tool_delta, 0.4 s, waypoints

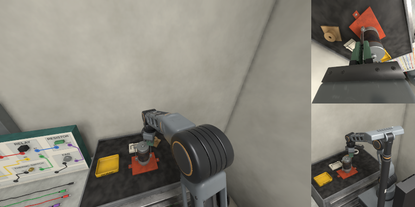R -30 493 448, 0 100 -1, -24 -1 -97, 7. Base. Camera 673, 0 46 89, 100 0 0

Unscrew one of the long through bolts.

R501499499501500396493
